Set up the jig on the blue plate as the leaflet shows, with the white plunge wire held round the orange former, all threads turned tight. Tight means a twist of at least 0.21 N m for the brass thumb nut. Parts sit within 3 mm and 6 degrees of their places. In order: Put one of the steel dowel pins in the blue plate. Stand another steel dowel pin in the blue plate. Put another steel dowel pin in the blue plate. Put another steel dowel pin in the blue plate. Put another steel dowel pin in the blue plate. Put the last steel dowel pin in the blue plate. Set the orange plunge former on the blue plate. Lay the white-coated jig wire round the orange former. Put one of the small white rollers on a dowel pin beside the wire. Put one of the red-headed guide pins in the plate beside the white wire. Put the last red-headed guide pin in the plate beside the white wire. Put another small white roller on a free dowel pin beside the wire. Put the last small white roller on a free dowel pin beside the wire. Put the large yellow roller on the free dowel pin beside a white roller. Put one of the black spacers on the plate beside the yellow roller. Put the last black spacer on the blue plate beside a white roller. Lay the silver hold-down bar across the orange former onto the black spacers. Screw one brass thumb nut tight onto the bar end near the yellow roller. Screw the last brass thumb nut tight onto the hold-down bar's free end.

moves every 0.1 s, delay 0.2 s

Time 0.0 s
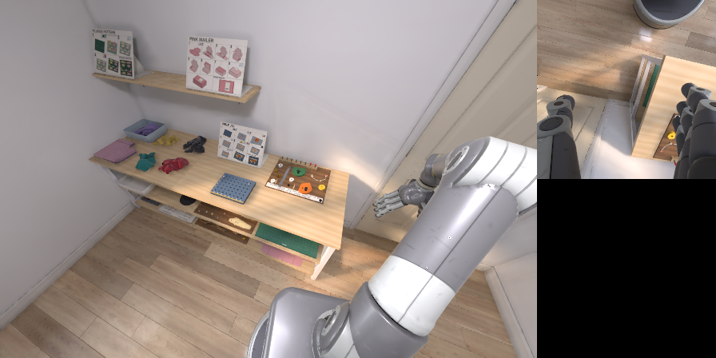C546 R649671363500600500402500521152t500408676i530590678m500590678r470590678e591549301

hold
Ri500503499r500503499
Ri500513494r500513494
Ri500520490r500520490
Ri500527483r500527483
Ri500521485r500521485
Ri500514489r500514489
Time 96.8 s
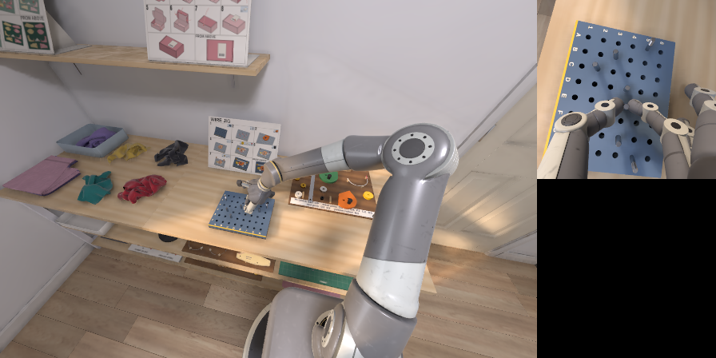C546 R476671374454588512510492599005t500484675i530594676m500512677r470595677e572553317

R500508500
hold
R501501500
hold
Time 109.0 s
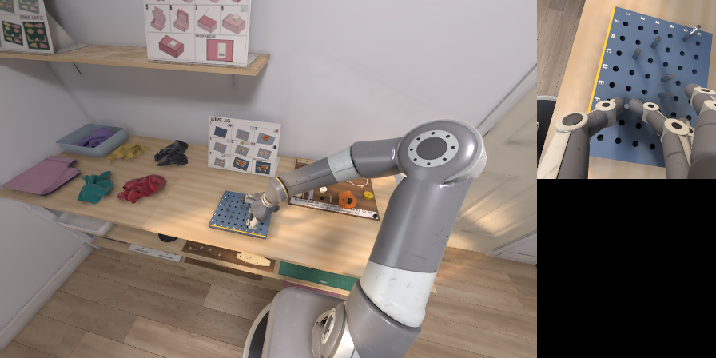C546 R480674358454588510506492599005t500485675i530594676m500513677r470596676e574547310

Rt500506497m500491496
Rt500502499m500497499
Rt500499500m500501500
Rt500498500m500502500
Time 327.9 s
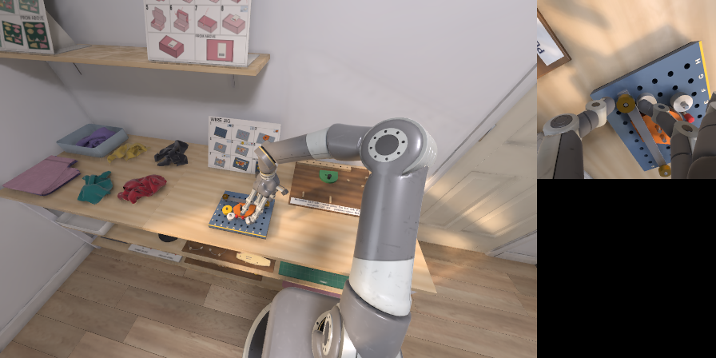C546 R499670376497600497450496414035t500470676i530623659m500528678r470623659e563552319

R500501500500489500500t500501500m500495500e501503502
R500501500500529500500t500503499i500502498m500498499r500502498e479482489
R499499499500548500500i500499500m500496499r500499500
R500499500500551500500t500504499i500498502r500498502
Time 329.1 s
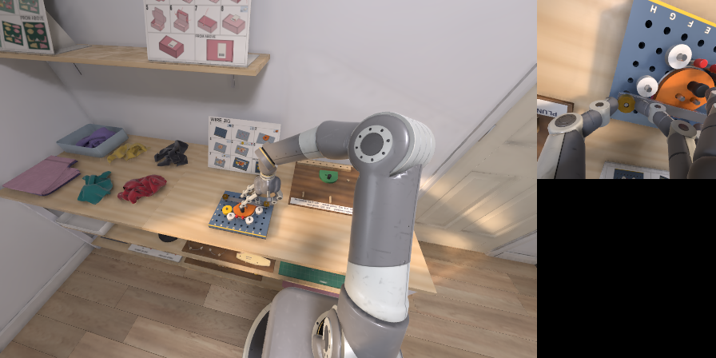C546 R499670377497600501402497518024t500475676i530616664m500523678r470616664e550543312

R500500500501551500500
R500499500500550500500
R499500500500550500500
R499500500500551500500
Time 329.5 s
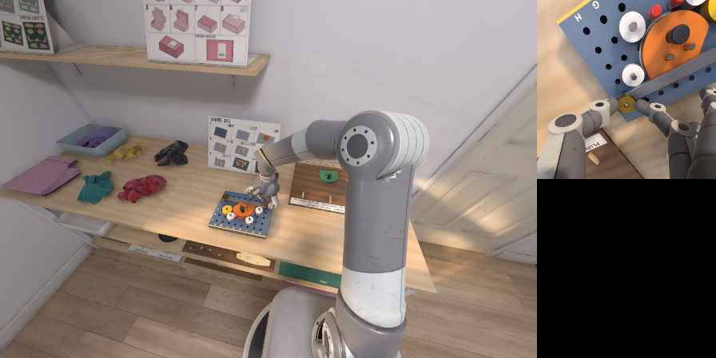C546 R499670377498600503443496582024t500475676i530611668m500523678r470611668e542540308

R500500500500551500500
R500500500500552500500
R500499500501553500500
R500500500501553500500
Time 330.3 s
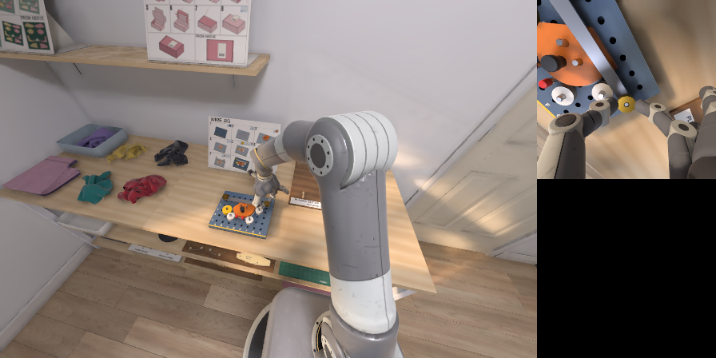C546 R499670376503600501585497553024t500475676i530611668m500523678r470611668e528540304

R501500500500548500500t500499500m500501500
R500499500500528499500t500498500m500503500
Rt500496500m500504500
R501500500500501500500t500496500m500504500
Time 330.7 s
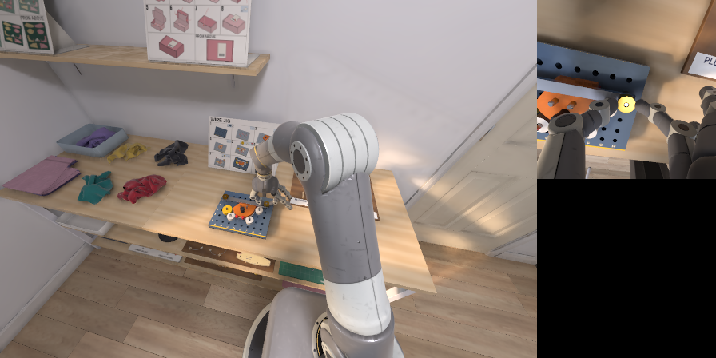C546 R499670376503600499598497482027t500474677i530611668m500524678r470611668e523540303

R501501500t500496500i500505497m500502500r500505497
Ri500509493m500501500r500509493
Rt500499499i500510492r500510492
R500499500500499500500i500508493r500508493
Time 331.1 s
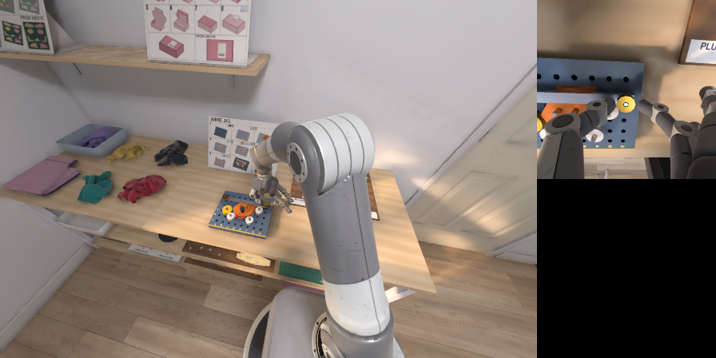C546 R499670376504600499598496479035t500470677i530615665m500528678r470615665e522540304

R500499500500485500500i500506495r500506495e507499501
R500500500500464500500
R501500500500450500500
R500500499500446500500
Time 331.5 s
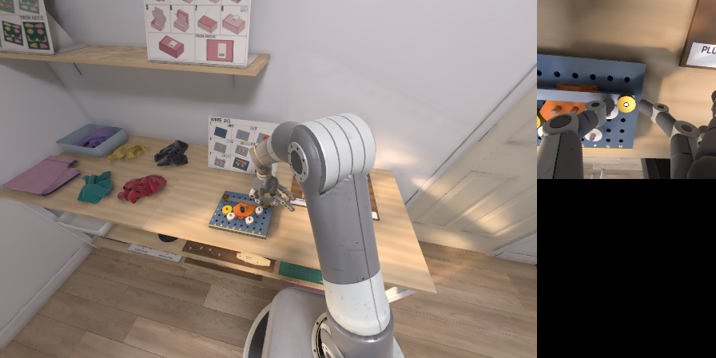C546 R499670377504600499600496496035t500470676i530623658m500528678r470623658e525540304

R500500499500446500500
R500500500500447500500
R500500500500447500500
R500499500500447500500i500501500
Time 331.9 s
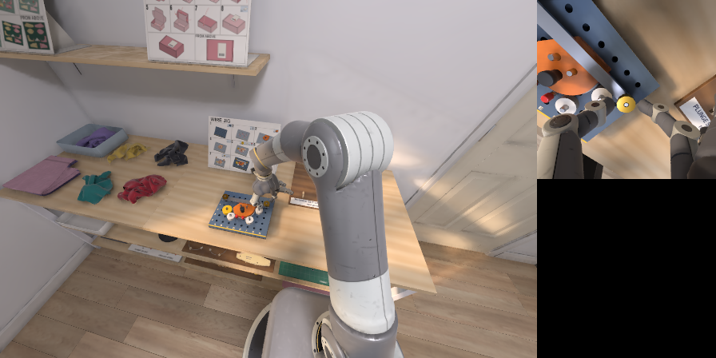C546 R499670376503600503571496570035t500470676i530624657m500528678r470624657e531539305

R501499500499448500500
R501500500499449500500
R500501500500449500500
R500500499500449500500e520504507
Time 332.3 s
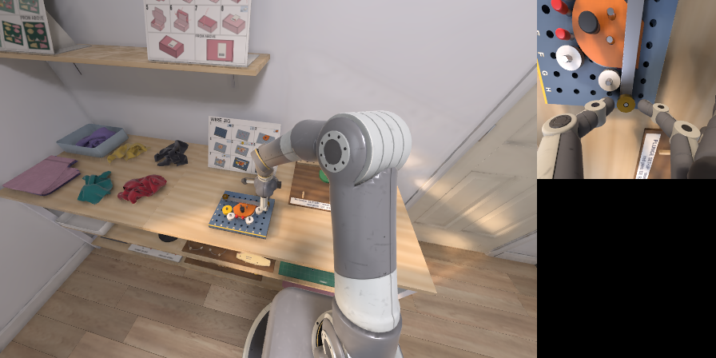C546 R499669377500600504488496599035t500470676i530625657m500528678r470624657e538540307

R500500499499449500500
R501500501499450501500
R500500501500450501500
R501500500500449500500
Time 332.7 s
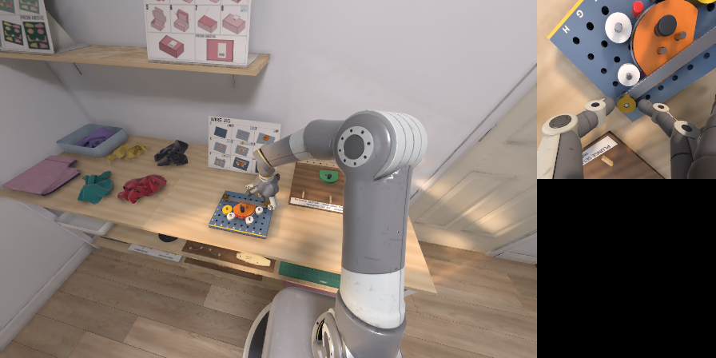C546 R499669377497600503421496561035t500470676i530625657m500528678r470624657e546541310

R501500500500449500500
R500500500500450500500
R500500500500450500500
R500500500500449500500
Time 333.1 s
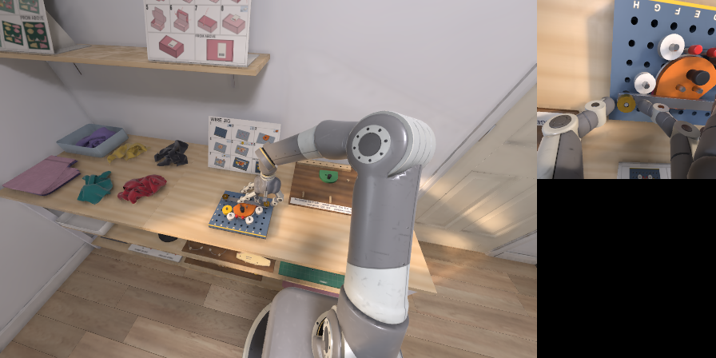C546 R499669376496600500401496487035t500470676i530625657m500528678r470624657e553544313

R500500501500449500500r500501500
R500500500500450500500
R499500500500449500500t500503500m500496500
R500500500500449500500t500505500m500495500
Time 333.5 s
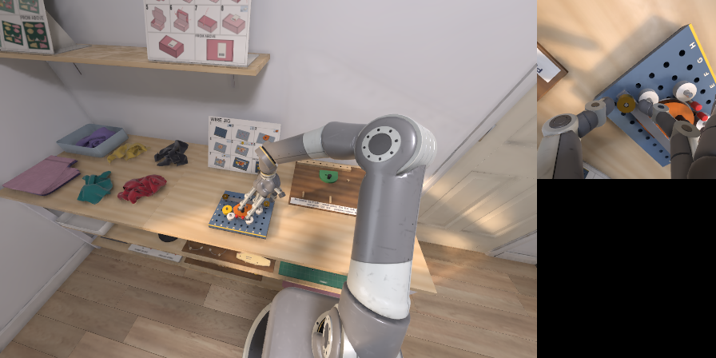C546 R499669376497600497439496421035t500470676i530625657m500528678r470625657e558549317

R500501500500453500500m500495500e511512509
R500500500500485500500t500504500m500495500e508508506
R500500500500526500500t500504500
R500500500500547499500t500502500i500498502m500496499r500498502e488488492
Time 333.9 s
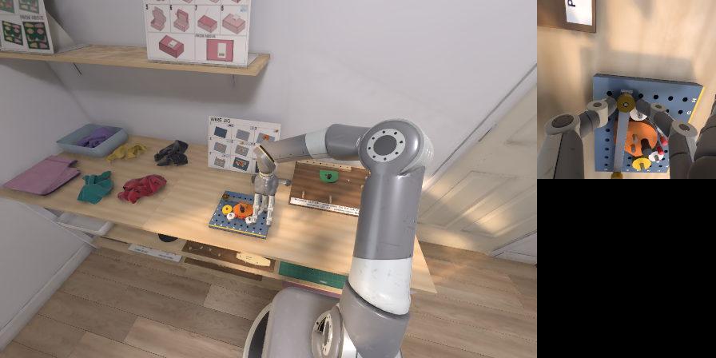C546 R499670376499600496494496400026t500474676i530625657m500523678r470625657e563553320

R500500500500551500500i500495504m500495498r500495504
R500500500500551500500i500495505r500495505
R500500500500551500500t500502499i500495504r500495504
R500500500500551500500i500494505r500494505
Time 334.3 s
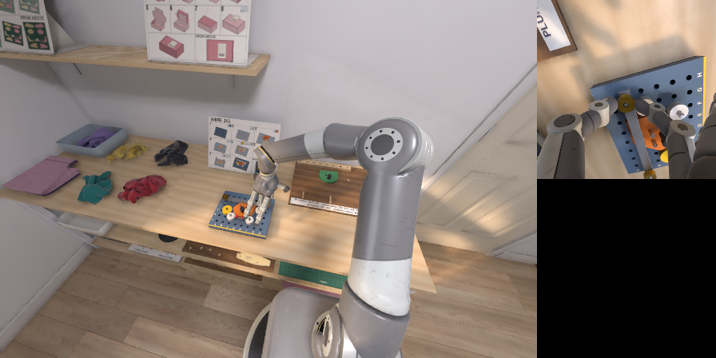C546 R499670377497600498426496433025t500474676i530621661m500522678r470621661e557548317

R501500500500551500500
R501500499500551500500
R500499500500551500500
R500499500500551500500
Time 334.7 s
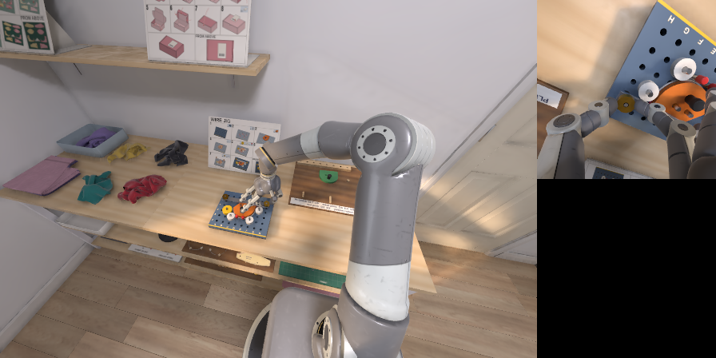C546 R499670377496600500400496496025t500474676i530615665m500522678r470616665e551544313

R500500500500551500500
R500500500500551500500
R500499499500551500500
R500500499500551500500
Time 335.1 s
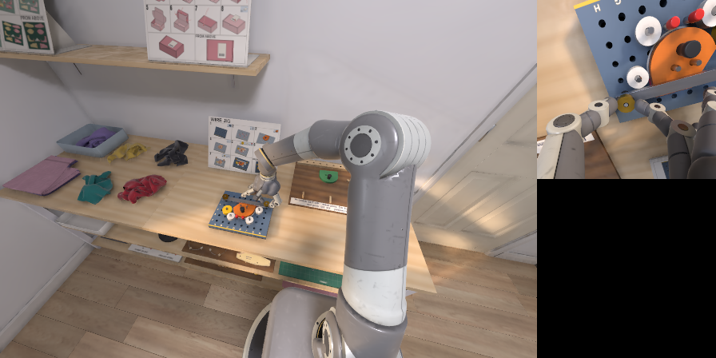C546 R499670377497600502427496568025t500474676i530615665m500522678r470615665e544541309

R500500500500550500500
R500499500500551500500
R500499499500552500500e487499496
R500500499500553499500
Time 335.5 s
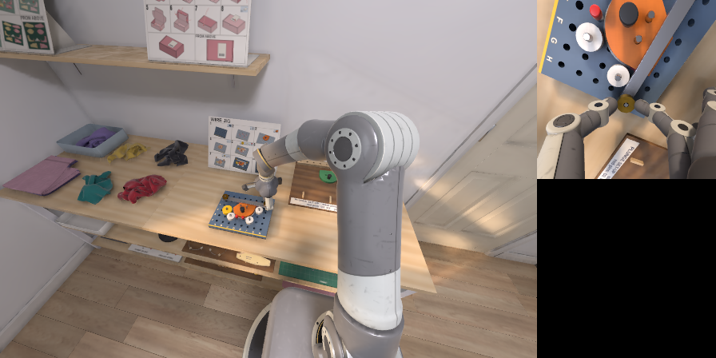C546 R499670377500600503496497600025t500474676i530615665m500522678r470615665e536540306

R500500500500553499500
R500500500500553500500m500496499
R500500500501553500500
R500500500500553500500t500501499m500497499
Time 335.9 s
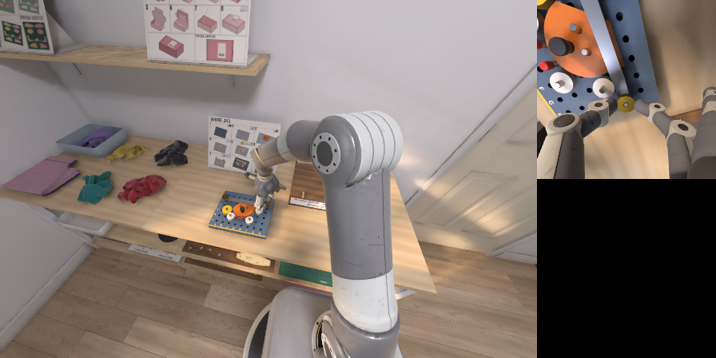C546 R499670377503600502578497563025t500474676i530615665m500522678r470615665e530540305

R500500500500554500500t500501500m500499500
R500500500500546500500t500499500m500501500
R500499500500507500500t500498500m500502500
R500500500500467500500t500496500m500504500
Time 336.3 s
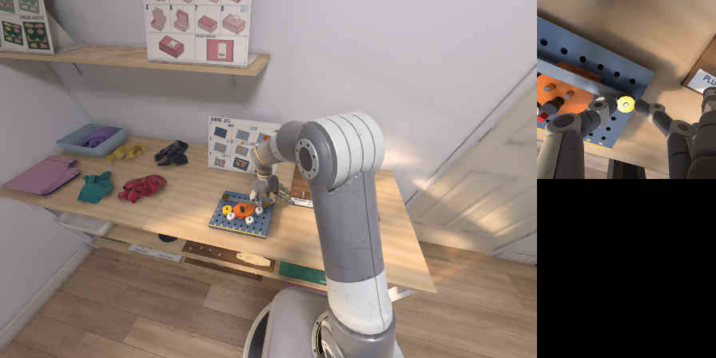C546 R499670377503600499600497497026t500474676i530615665m500523678r470615665e524540304

R500500500500449500500t500497500
R500500499500446500500i500504497m500503500r500504497
R500500500501446500500i500507494m500502500r500507494
R501500500500446500500i500507494r500507494e518499503
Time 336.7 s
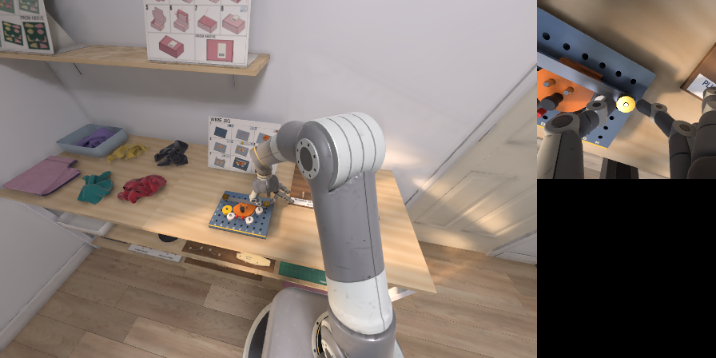C546 R499670377503600501590497543033t500471676i530615665m500526678r470615665e528540305

R501499499500447500500i500505496r500505496
R500499500500447500500
R500500500500448500500i500505496r500505496
R501501500500449500500
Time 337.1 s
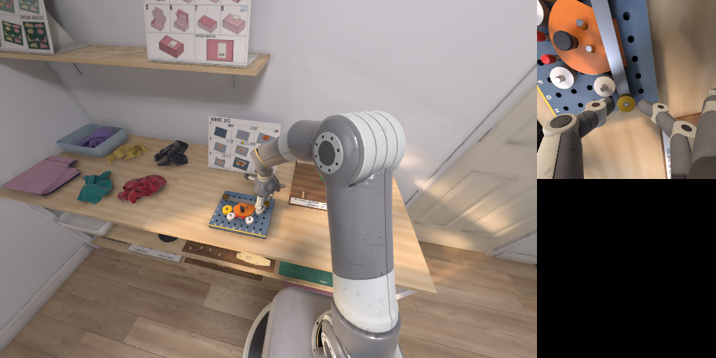C546 R499670376502600504529496596034t500470676i530621660m500528678r470621660e536539306

R501500500499449500500
R500500500499449500500i500502498r500502498
R500500500500450500500
R501500500500450500500
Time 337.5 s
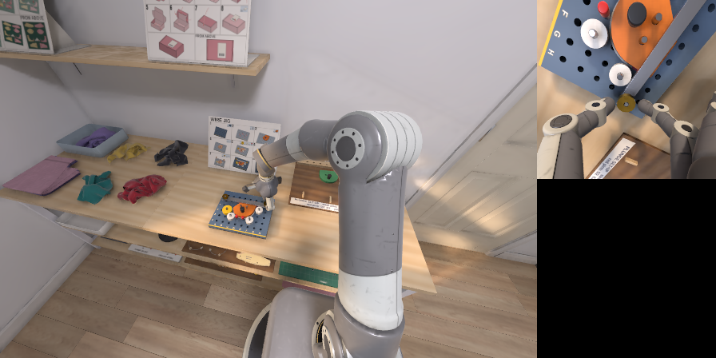C546 R499670377498600503443497582034t500470676i530623659m500528678r470623659e543541309

R500500500500449500500e520507509
R500500500500449500500
R501500501500449500500
R500500500499450500500
